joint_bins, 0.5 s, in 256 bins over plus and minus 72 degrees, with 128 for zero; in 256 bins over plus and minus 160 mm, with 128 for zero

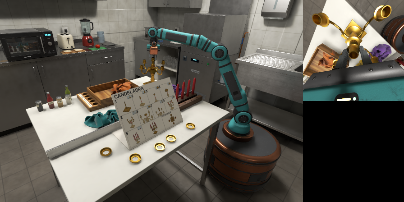R joints -19 25 58 0 97 -110, 847 272 249, 0 0 -100, -78 -62 0, 37. Base. Camera -71 1541 663, 52 -71 -47, -80 -60 2

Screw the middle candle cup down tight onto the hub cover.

128 128 128 128 128 96 0 128 128 128
